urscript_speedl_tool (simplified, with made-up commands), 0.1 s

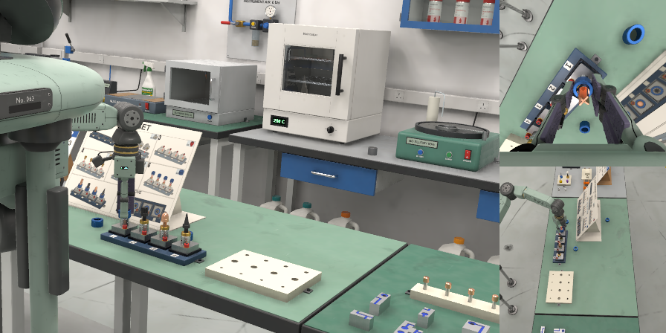R -295 503 1624, 0 100 0, -10 0 100, 30. Base. Camera 584, 1 22 98, 100 -7 0

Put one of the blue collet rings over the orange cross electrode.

speedl(in_tool([0.002, 0.001, 0.024, 0.00, 0.00, 0.00]), a=5)
rq_move(210)
set_base([0.000, 0.000, 0.00])
